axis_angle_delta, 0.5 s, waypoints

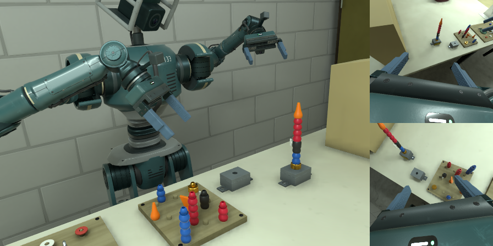R 453 -91 1194, 47 45 -76, 66 -75 -3, 110. L 264 383 1291, 75 -35 -56, -47 -88 -8, 110. Base. Camera 1020 -380 1388, -84 46 -29, 50 86 -7

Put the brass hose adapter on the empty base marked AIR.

right position: 1.1 -4.0 -3.6; rotation: -0.11 0.06 -0.99 28.4
left position: 0.0 0.0 0.0
base: 0.0 0.0 0.0
